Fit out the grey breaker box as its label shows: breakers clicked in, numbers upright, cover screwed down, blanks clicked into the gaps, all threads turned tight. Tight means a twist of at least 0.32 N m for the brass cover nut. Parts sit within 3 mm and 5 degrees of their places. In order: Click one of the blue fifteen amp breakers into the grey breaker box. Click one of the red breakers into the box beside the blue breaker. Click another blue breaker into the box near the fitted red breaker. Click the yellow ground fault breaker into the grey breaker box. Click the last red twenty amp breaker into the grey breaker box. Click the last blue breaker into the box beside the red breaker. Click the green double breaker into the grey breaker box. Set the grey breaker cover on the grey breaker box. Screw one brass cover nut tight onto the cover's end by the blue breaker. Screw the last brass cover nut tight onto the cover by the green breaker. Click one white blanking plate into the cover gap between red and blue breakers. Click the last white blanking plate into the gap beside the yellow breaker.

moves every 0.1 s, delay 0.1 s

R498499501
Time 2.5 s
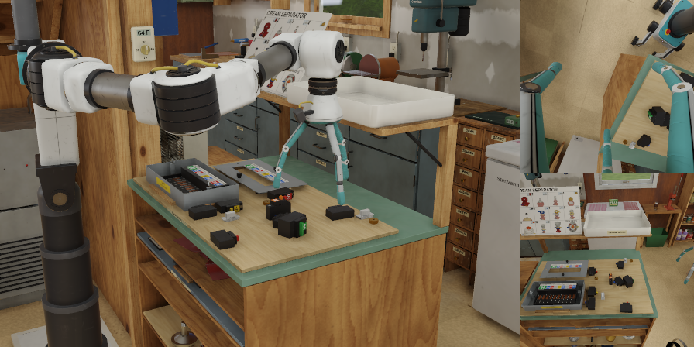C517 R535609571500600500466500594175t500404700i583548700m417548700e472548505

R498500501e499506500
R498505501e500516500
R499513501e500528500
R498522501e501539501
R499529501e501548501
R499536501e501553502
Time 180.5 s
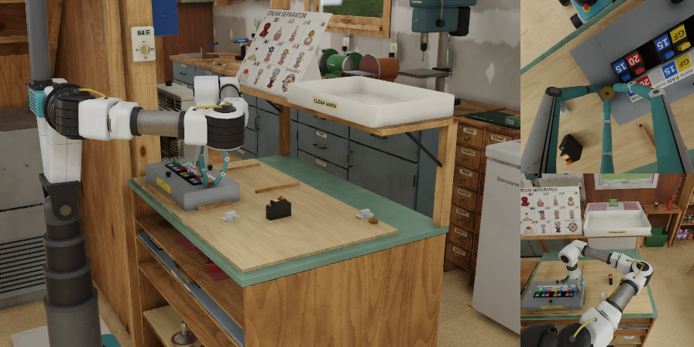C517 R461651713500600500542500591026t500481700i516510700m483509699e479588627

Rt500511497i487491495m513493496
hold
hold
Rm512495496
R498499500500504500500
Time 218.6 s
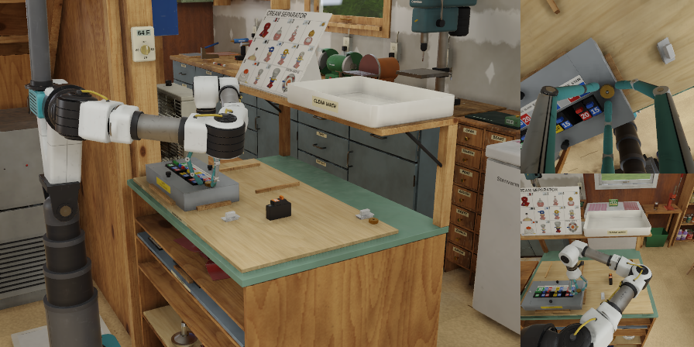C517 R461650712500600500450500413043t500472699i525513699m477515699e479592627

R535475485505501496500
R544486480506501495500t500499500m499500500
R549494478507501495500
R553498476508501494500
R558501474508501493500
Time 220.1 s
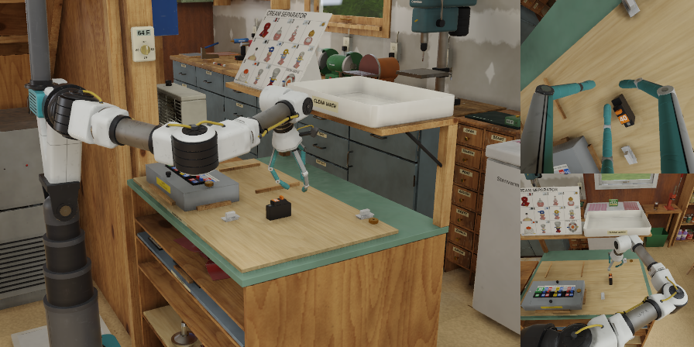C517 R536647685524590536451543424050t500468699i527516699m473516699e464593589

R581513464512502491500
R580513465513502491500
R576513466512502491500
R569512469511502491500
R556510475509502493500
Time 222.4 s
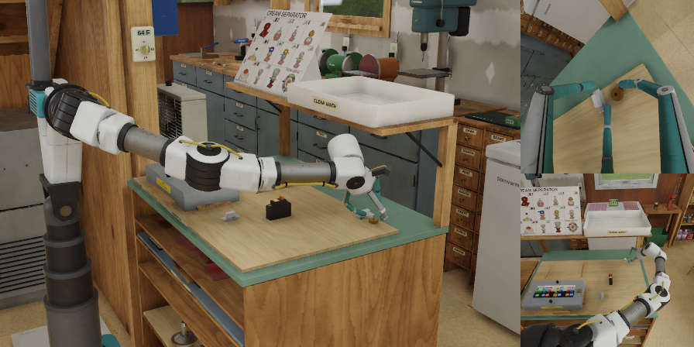C517 R584662670539574555457567439049t500470699i527515699m474516699e469606603

R499509502t500505500i495498500m505497500
R498504500t500510501i492495501m508495501
R497501500t500511500i491494500m509494500
R497500500t500502499i497498499m504498499
Rt500503498i493497497m508496497
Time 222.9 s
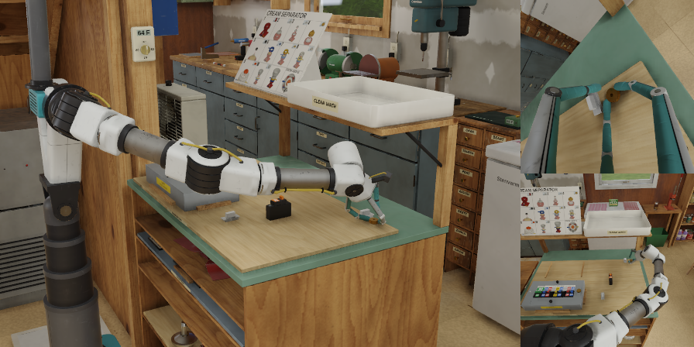C517 R584666670539574554457567439028t500481699i519510700m482510700e469608605

Rt500507497i487494495m513494495
R498498500
Rm512495496
hold
R498498500
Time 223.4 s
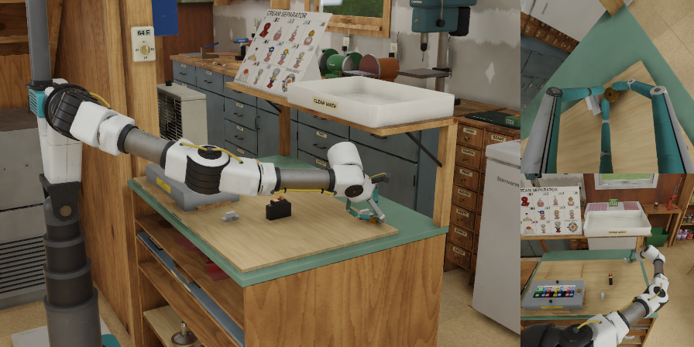C517 R584666670539574554457567439020t500488696i518506698m483506698e469608605

hold
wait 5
R497487501
R494476503500499500500
R483466511498496500500
R469465521496492501500
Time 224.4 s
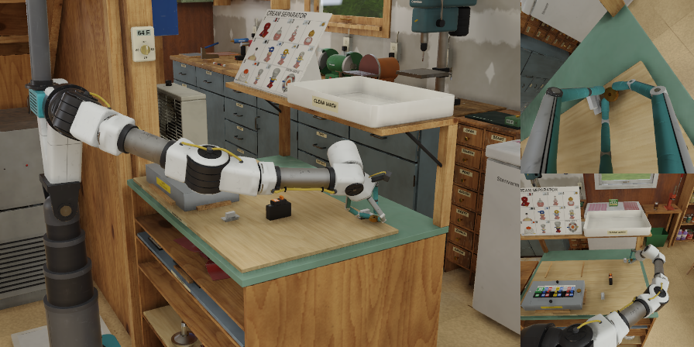C517 R584663670539574555457567439020t500488696i518506698m483505698e469606603

R454470534494488501500
R443477543492484501500
R435484549492482502500
R432487551492481502500
R430488552493480503500
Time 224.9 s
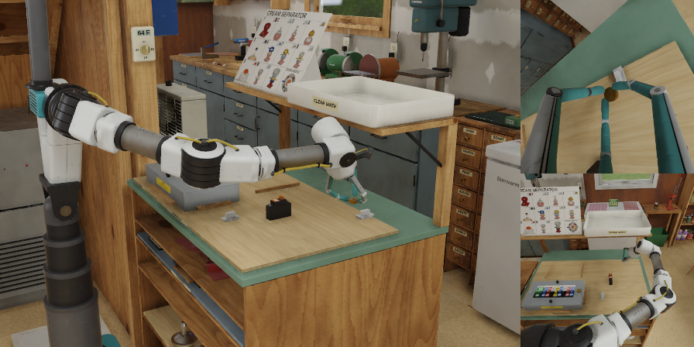C517 R567654682530579554467562429020t500488696i518506698m483505698e467602598

R430489551493480503500e503494503
R430489551494479503500e505493506
R431488552495479502500e507495510
R430489552495479502500
R431489552496479502500
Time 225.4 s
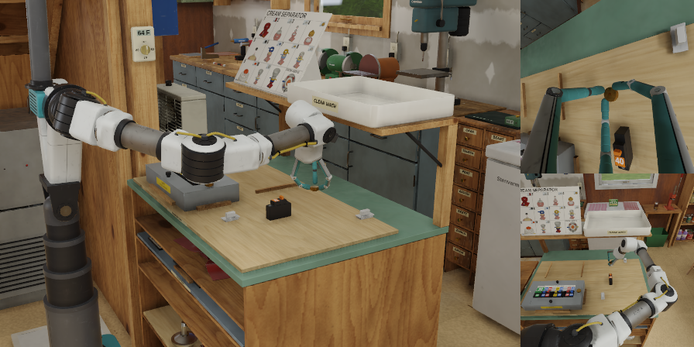C517 R540651700514584552485554417020t500488696i518506698m483505698e468599598

R431489552497479503500
R431489552497479503500
R431490552498479503500
R431490551499479503500
R431490551500479503500
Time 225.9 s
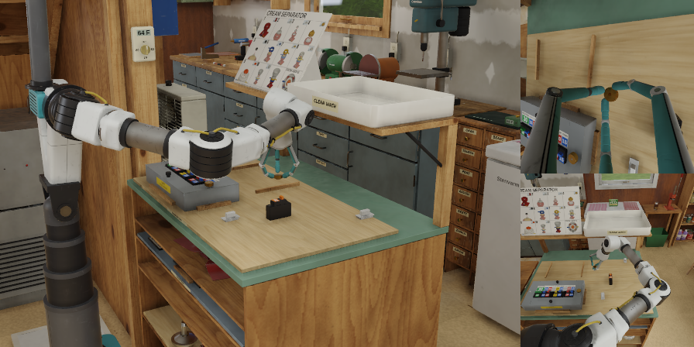C517 R513647720498587550507550414020t500488696i518506698m483505698e472599606

R431489551500479503500
R430490552501479503500
R431490552501479503500
R430491552502479503500e509505544
R431492552503480504500e507507545
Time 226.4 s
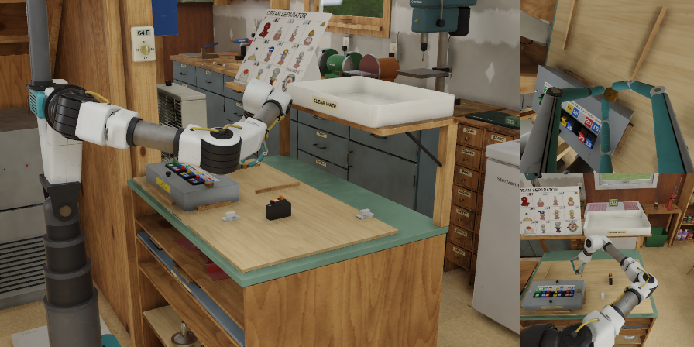C517 R485644738481586547529551419020t500488696i518506698m483505698e476601621

R431494552504480504500e505508547
R431496552505480504500
R430498552505480504500
R430499552506480504500
R430499552507480504500
